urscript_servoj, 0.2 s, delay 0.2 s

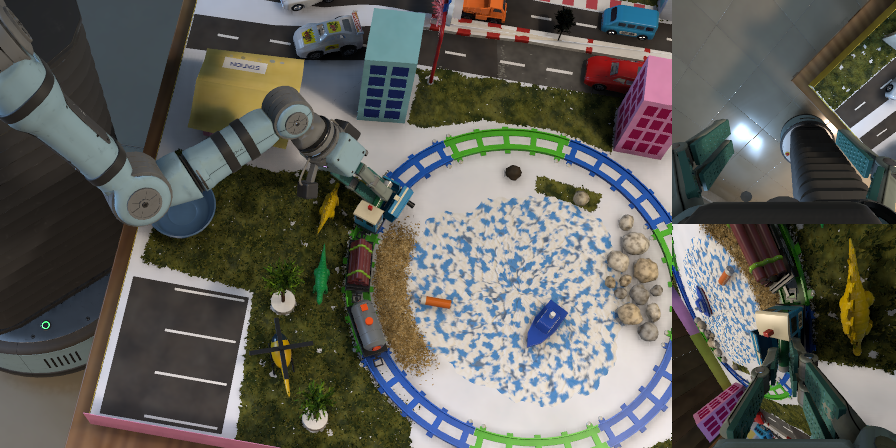R joints 14 33 85 3 -73 -22, 457 -509 57, 41 -48 -77, -23 76 -60, 13. L joints 70 0 45 0 -115 0, 552 213 219, 0 0 -100, 0 -100 0, 120. Torso joints 357. Camera -81 -1031 1653, 26 29 -92, 81 -58 4
servoj([0.2387, 0.5773, 1.4869, 0.0602, -1.2700, -0.3888]) # right
rq_move(228) # right
servoj([1.2148, -0.0004, 0.7916, -0.0007, -2.0075, -0.0003]) # left
rq_move(0) # left
set_torso([0.357])

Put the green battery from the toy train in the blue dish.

servoj([0.2450, 0.5993, 1.5580, 0.0832, -1.3440, -0.3856]) # right
rq_move(255) # right
servoj([1.2124, 0.0010, 0.7980, 0.0005, -2.0108, -0.0012]) # left
